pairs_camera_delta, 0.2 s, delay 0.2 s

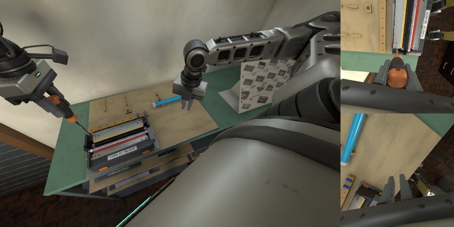R 67 -28 471, -1 62 78, 93 30 -23, 13. L -323 -16 337, 1 64 77, 24 75 -62, 33. Base. Head -38 51. Camera 498, 0 -63 -78

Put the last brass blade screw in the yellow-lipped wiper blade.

R: position x=+0 y=+0 z=+0 | L: position x=+1 y=+5 z=+12 rotation rx=+0.1 ry=-2.5 rz=-3.2 grip=-33 | base forward=+0 left=+0 turn_left=+0.0
